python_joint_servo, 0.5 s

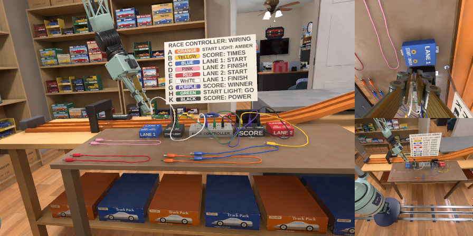R joints -69 41 122 -67 31 147, 420 556 130, 46 -12 -88, 25 97 0, 11. Torso joints 200. Base. Camera 708 -307 303, -17 95 -25, 99 16 -7
arm.servo_j([-1.196, 0.723, 2.129, -1.177, 0.537, 2.558])
arm.gripper.move(0.011)
torso.move(0.200)
base.move(0.000, 0.000, 0.000)

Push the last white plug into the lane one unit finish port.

arm.servo_j([-1.197, 0.757, 2.129, -1.231, 0.533, 2.620])
arm.gripper.move(0.000)
